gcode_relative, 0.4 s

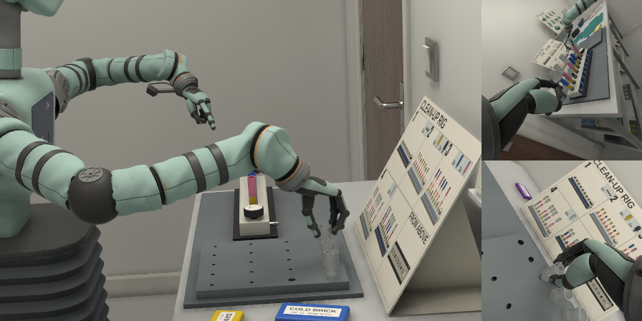R 665 -310 80, 7 2 -100, 95 30 7, 17, tips 12 23 105, 21 53 106, 5 53 105. L 429 287 145, 16 -20 -97, -62 74 -26, 0, tips 28 -65 80, 24 -92 102, 5 -34 53. Base. Camera 549 -1659 576, -2 97 -26, 100 0 -7

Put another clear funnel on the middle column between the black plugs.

T1 G91 G1 X-21.0 Y52.6 Z37.0 A0.0 B0.0 C0.0 S2.2
